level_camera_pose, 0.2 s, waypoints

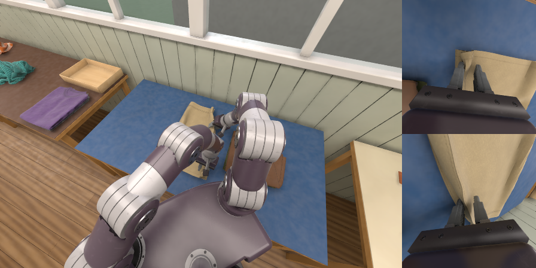R 70 757 564, -49 81 32, -84 -54 6, 24. L 10 755 289, -19 97 -11, -91 -13 39, 26. Base. Head -25 56. Camera 1587, 0 83 56, 100 0 0
R517689391451581532416446506024 L503689322481597489409487539026 B500500500 E500500

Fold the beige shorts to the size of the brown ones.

R519689391451581533416446506024 L504689322483598486409490539026
